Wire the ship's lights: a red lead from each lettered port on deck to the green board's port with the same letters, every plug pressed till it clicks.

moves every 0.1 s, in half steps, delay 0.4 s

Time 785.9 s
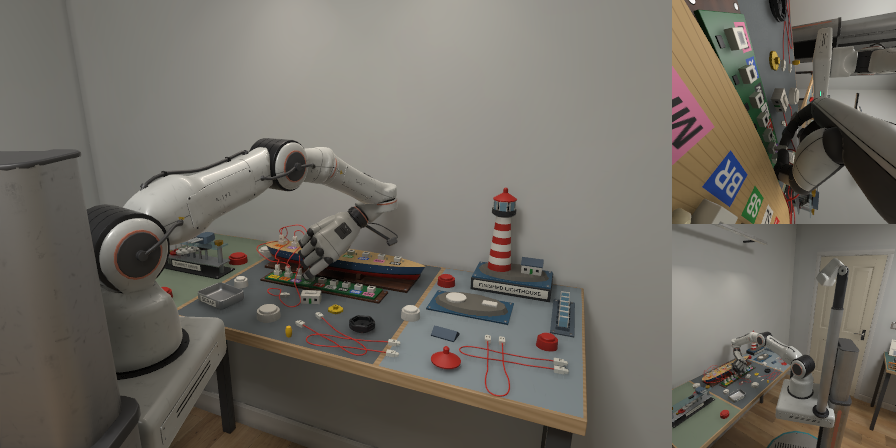C517 R475624551433568530460501408000t526555654i532578657m510565589r486561579l468560572e468538488

Ri505476485
hold
R500500498498500500500
R500502500
R498504500498500502500t506521488i505479487
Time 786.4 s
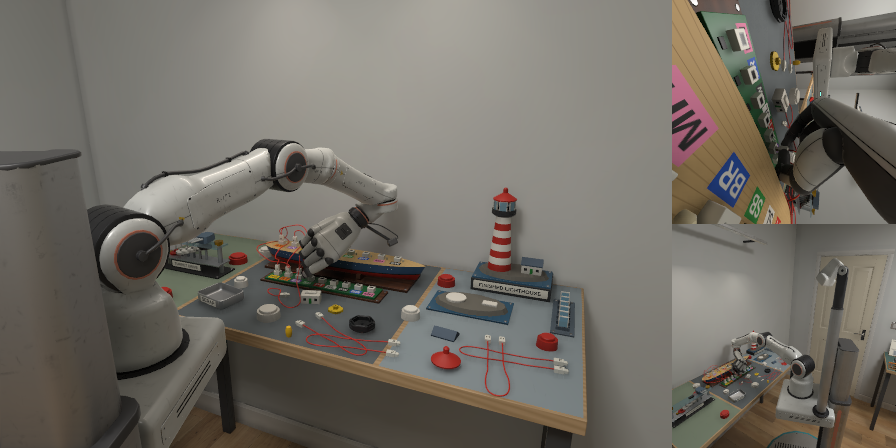C517 R475624551433568530460501408000t524555654i526579656m510565589r486561579l468560572e469538488

Rt506523487i505476485
R498506498
R498508498
R498508498
R498508498
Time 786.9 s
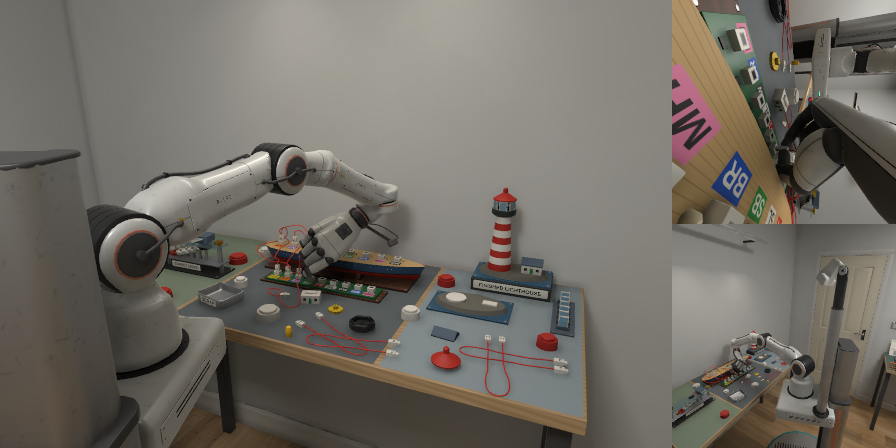C517 R475624551432568529460499408000t524555653i526579656m510565589r486561579l468560572e469540488

hold
hold
hold
R500506498
R500508498
R500512498
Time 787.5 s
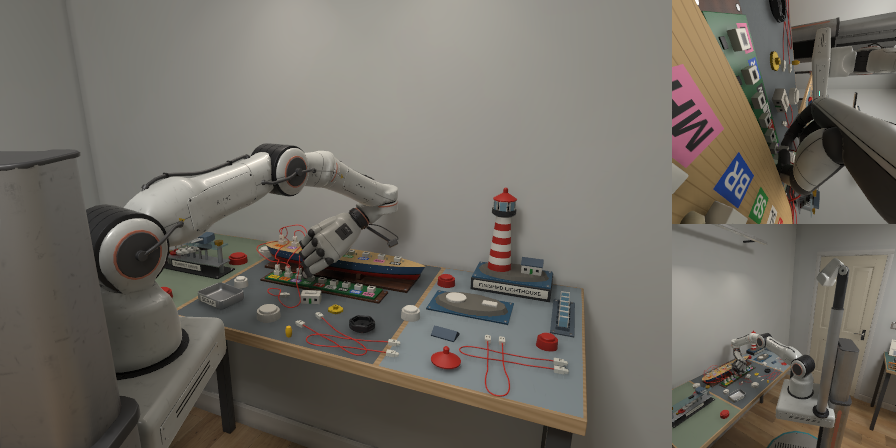C517 R475624551433568529460499408000t524555653i526579657m510565589r486561579l468560572e469540488

R498514498
R498514498t504523487i505476484
R498516500
hold
R496514498
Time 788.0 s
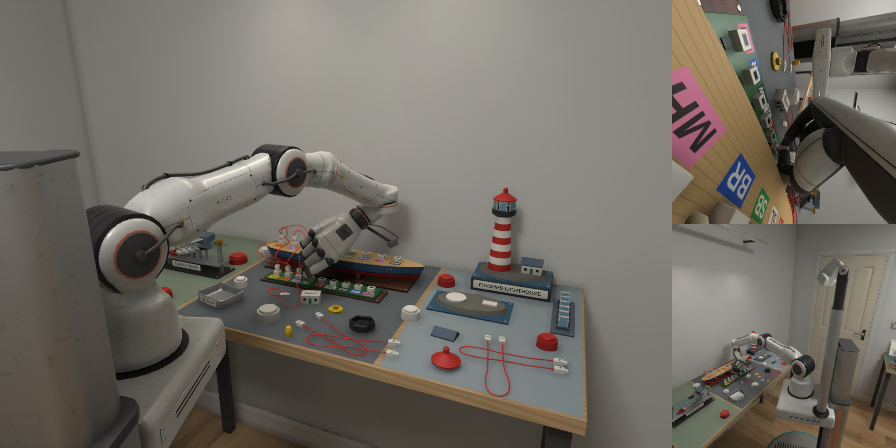C517 R475625551433568529460499408000t524556653i526579657m510565589r486561579l468560572e469541488

hold
hold
R498514498
hold
R498516500
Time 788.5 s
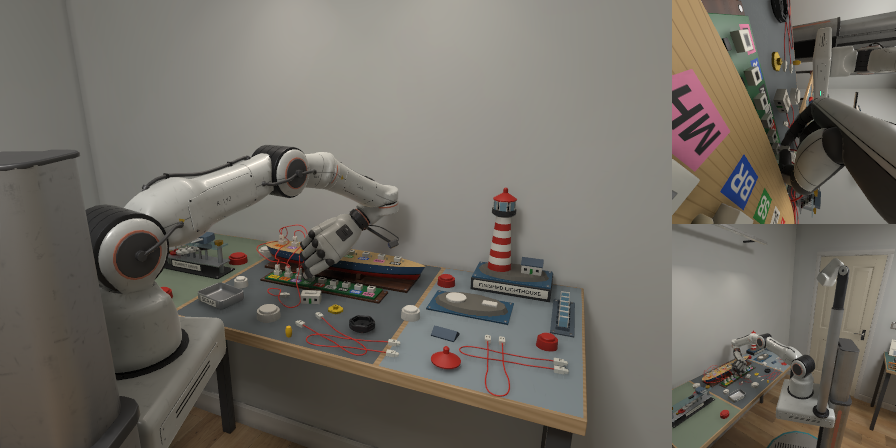C517 R476625551433568529460499409000t522556653i526580657m510565589r486561579l468560572e469541488

hold
R498516498
hold
hold
R498508498t504511495i503486493
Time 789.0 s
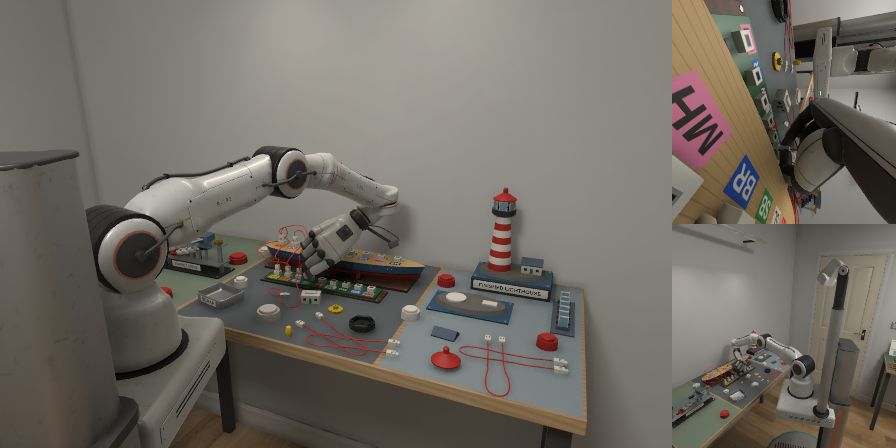C517 R476625551433568529459499409000t521557652i526580657m510565589r486561579l468560572e469542488

R498502498t501500500i500499500
Rt500499500i500501500
R498502500t499498500i499501500
Rt500498500i500501500
R496496498500500500500t500497500i500502499
R498488498498502500500t502493501i500504499m500498506r500498505l501498505
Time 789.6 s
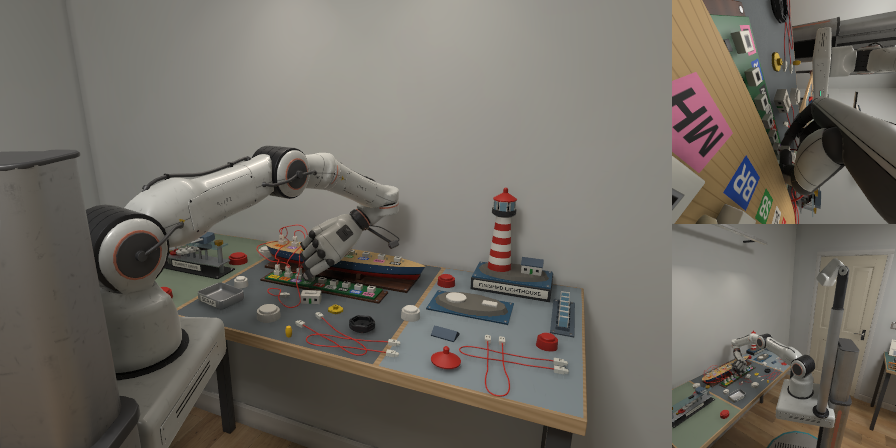C517 R476625551433568529459499409000t521556652i526581657m510565589r486561579l468560572e469542488

R498478498498504502500t503491502m499499508
R500474498498506502500t503490503m499499508r500497509l501497508
R500476498496506500500t503491503m500500508r500499506l501499505
R498484498t502492503m500499507r500500505l500500504
Rm500498505r500500503l501500502
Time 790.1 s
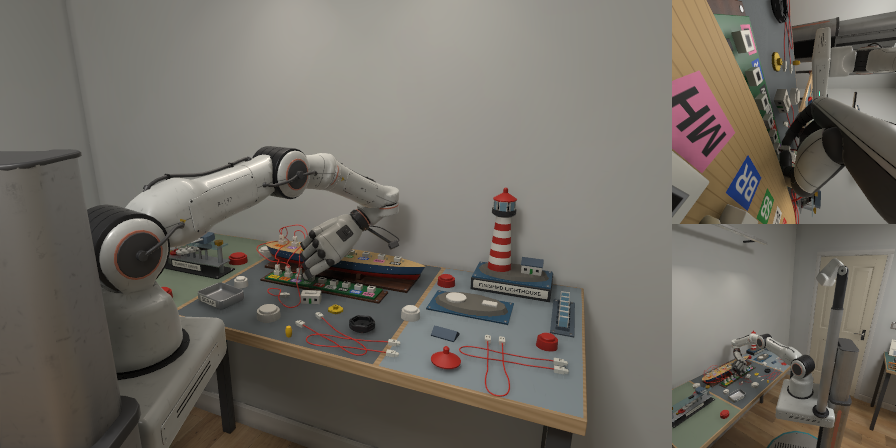C517 R476625551433568529459498409000t521553652i526584656m510564590r486560580l468559573e469542488

Rt501493502m500500503r500500503l501500502
Rt500494502m500500502r500500503l501500502
Rt499501501i500497500r500499503l501499502
R500496498t499505500i500495500
R500496496i500495500
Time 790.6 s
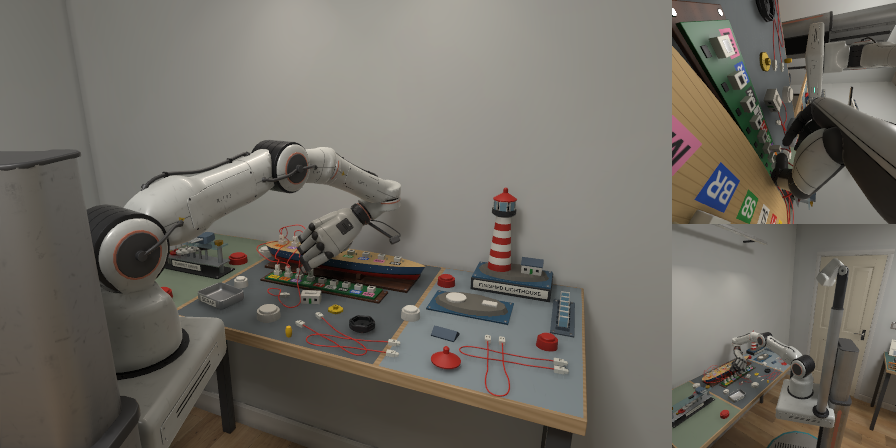C517 R476621551433568530456496410007t526546654i525587657m509562603r486558590l469556582e469539487

Rt499504500i500495500
R498498496t500503500i501495500
Rt500503500i501495500
Rt500504500i501495500
R498502498t500504500i501495500
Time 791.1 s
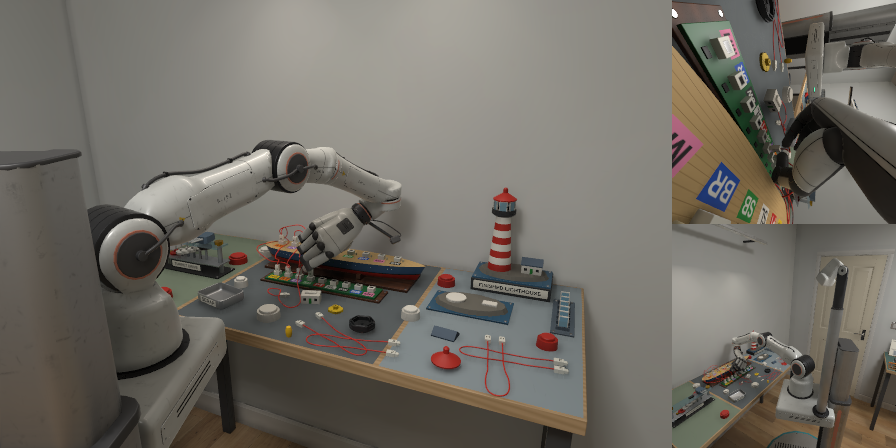C517 R476620551433568530456496410001t525550655i525583657m509561605r486557594l470555584e469538487

R498504498t500504500i500495499
R498506500t500504498i500495497r500500499
Rt502512494i502488493m500500497r500500496l500501497
R498506500t503518490i504482489m500500495l501500496
R498508500t503520489i504480488r500500496l501501496
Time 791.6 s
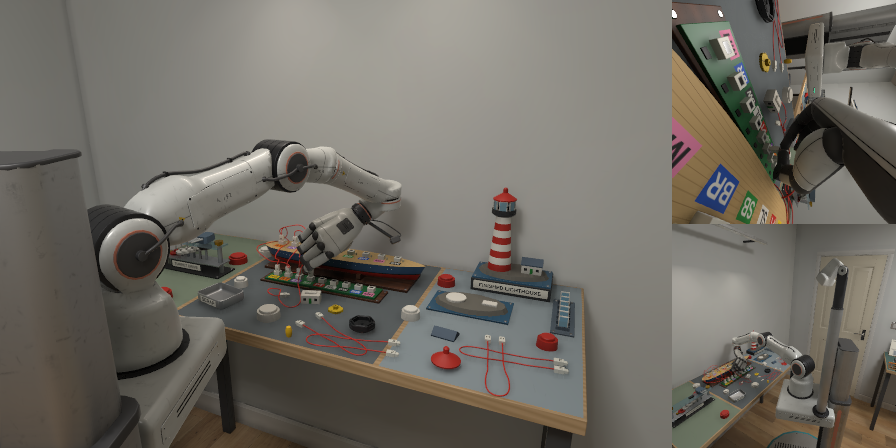C517 R476620550433568530456496410000t524554655i527577658m509561605r486557594l470555584e469538487

R498510498m500500495r500500496l501501496
R498510498m500500496r500500496
R498510498500500502500m500500496r500501496l500501497
Rm500500496r500501496l500501497
Rm500500496r500501496l500501497
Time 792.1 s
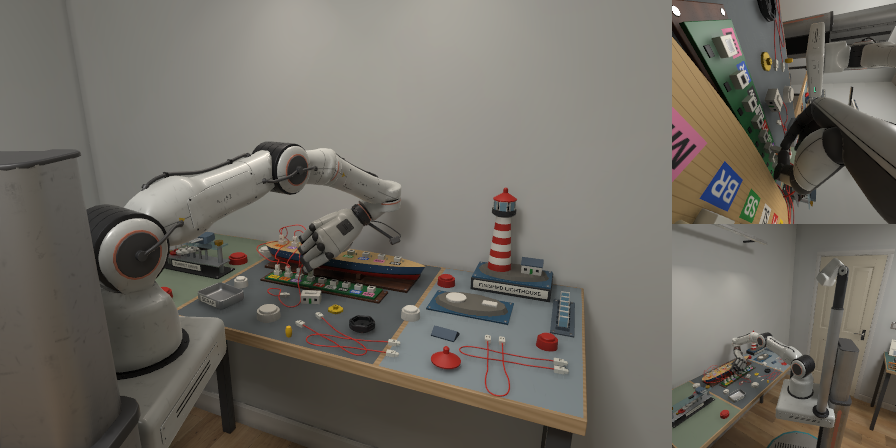C517 R476621551433568530456496410000t523554656i526576658m509562600r486557590l470556580e469539487

Rm500500496r500501496l500501497
Rm500501496
R498510494r499502498l500501498
R499510492m500502498
R499512492
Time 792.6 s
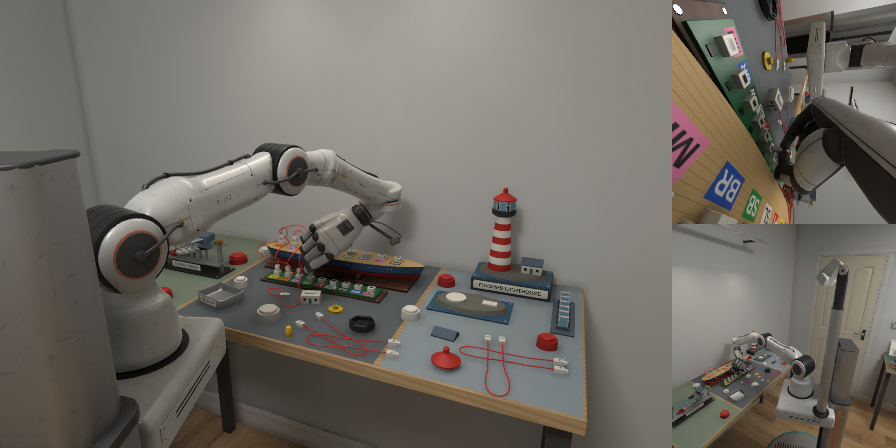C517 R476621551433568530456496410000t523554656i527577658m509562594r486558583l470558575e470540487

R500516494r500502499
R498518494
R498520494
hold
hold
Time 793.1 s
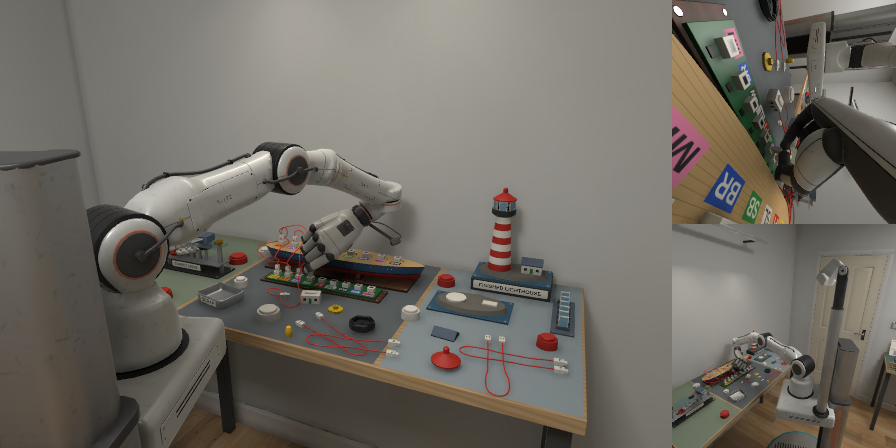C517 R476622551433568531456497410000t522554656i527577658m509564589r486560580l469559572e470540487

hold
R498506496
R498502496t507514492i502487492m500499504r500499502l501499502
R498502498t506503496i500500496m500497510r500496505l501497508
Rt505494500i499509499m500498509r500497511l501498507
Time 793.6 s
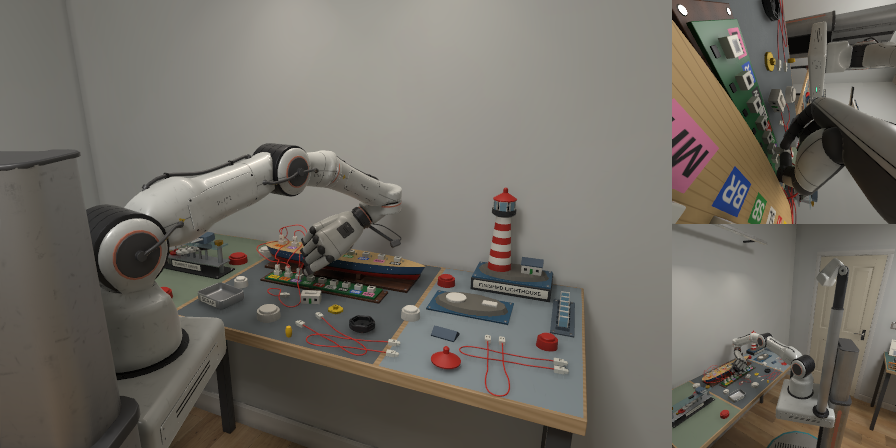C517 R476623551433568531456497411000t519554656i527577658m509564589r486561580l469559572e470540487

Rt505493500i499510500m500500506r500498507l501498509
R498500496t503493501i498509501m500500503
R498492498i499503500m499500503r500500503
R498488498m499500503l500500502
R498486498t500495501i500499500m500500503r500500503l500500501
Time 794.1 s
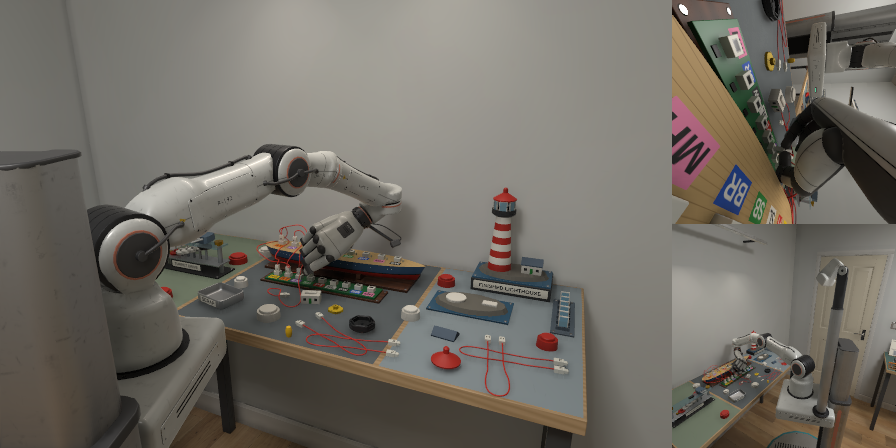C517 R476623551433568530456496410000t522553654i526579655m509561598r486558586l469556579e470541487

R496488498m500500503r500500502
Rm500501503
R498496500i500499500
hold
Rm500500501
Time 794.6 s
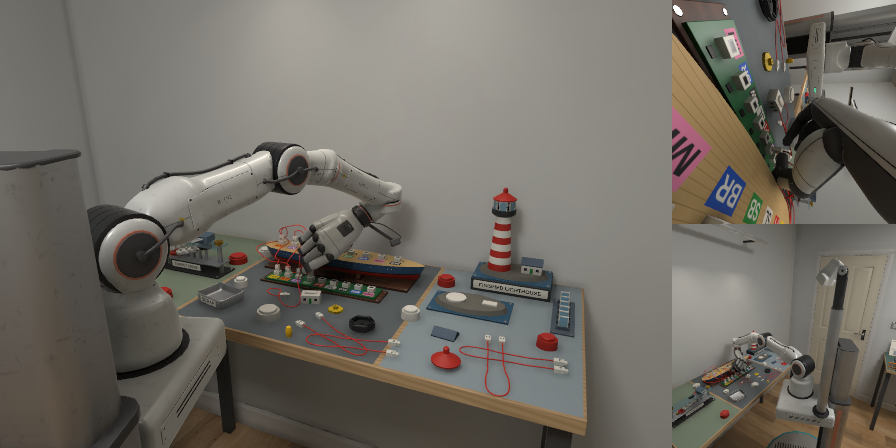C517 R476621551433568530456496410006t525547654i525588656m509561602r486557592l470555585e470539487

Rt499501501i500497500
R498496500t499504501i500495500
R498496502t499504500i500495500
Rt500504500i501495500
R498500498t500503500i501494500
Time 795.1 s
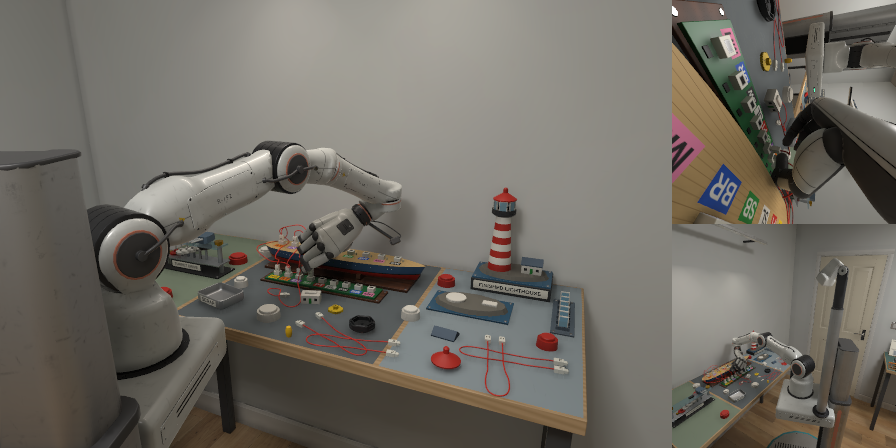C517 R476621551433568530456496410007t525547654i525587657m509562605r486557593l470555585e470539487

Rt500503500i501494500
Rt500504500i500494500
R498502498t500504499i500494499
R498504498t500504499i500499499
R498504496t501504498i501495497
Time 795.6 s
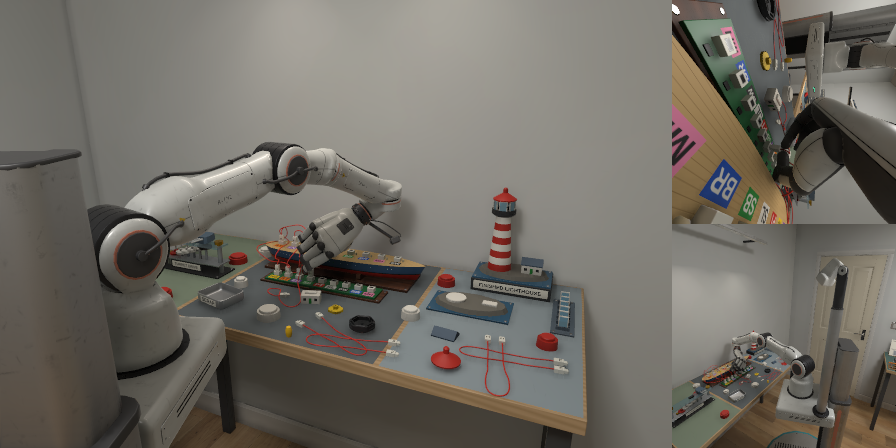C517 R476621551433568530456496410000t524552655i526579657m509562605r486557593l470555585e470540487

R498506496t502510494i502488493m500500496r500500497l501501497
R500508496t503517491i504482490r500500496l501501496
R500508496t504519489i504481488m500500495r500500496
R498510496m500500495r500500496l501501496
R498512496r500500496
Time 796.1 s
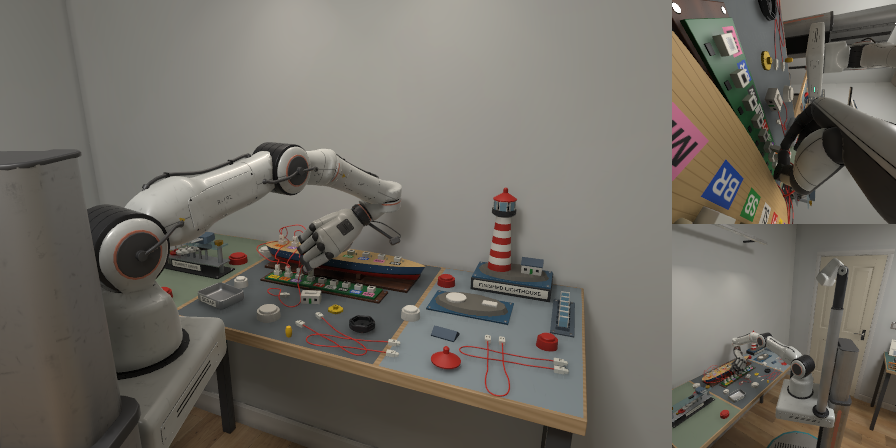C517 R476621551433568530456496410000t523554655i526576657m509562605r486557593l470555585e470540487

Rm500500496r499501496l500501497
Rm500500496r499501496l500500497
Rm500500496r500501496l500501497
Rm500500496r500501496l500501497
Rm500501496l500501497
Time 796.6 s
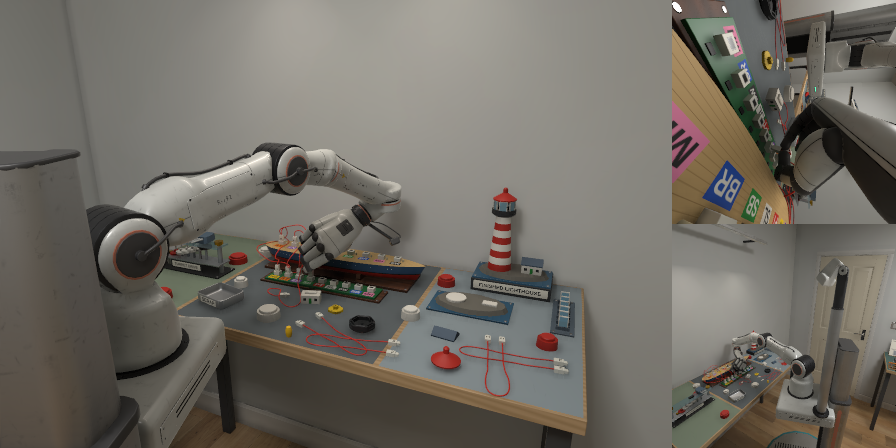C517 R476621551433568530456496410000t522554655i526576657m509562598r486557586l470557578e470540487

Rm500501497r499502498
hold
Rm500501499r500502499l500501499
R500510494
R499510492
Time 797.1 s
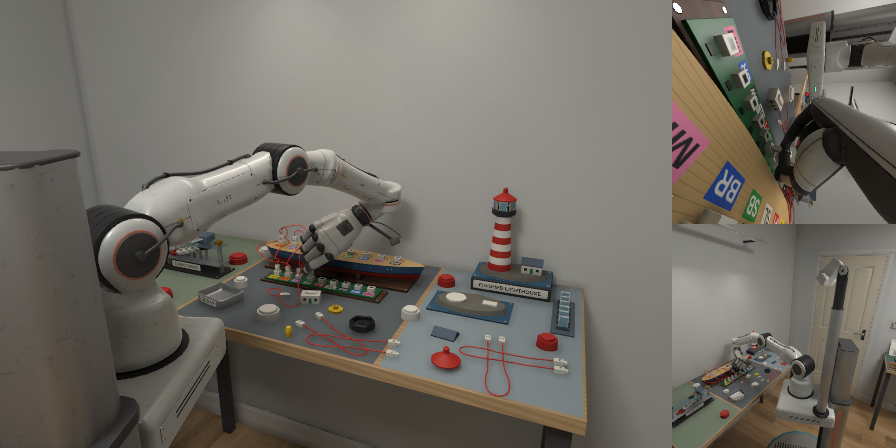C517 R476622551433568530456496411000t522554655i526576657m509563591r486559581l469559573e470540487

R499514492
R498518494
R498520494
R500520494
hold
hold
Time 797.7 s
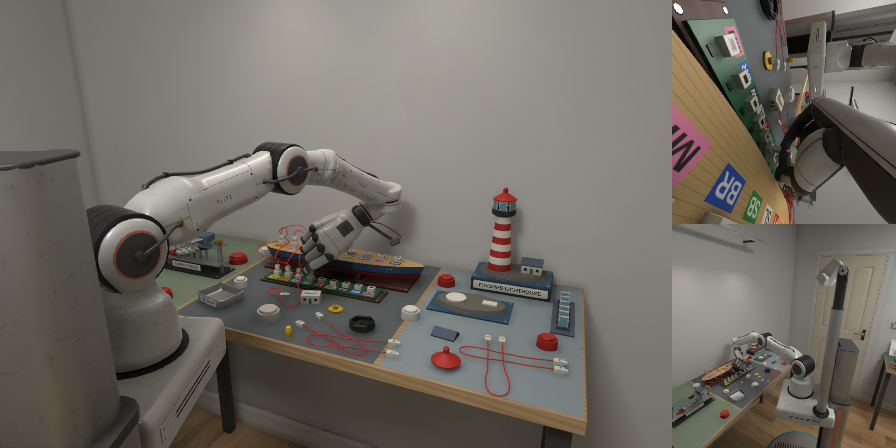C517 R476622551433568531455497411000t521554655i526576657m509564589r486561580l469560572e470540487

hold
hold
hold
hold
R500512496
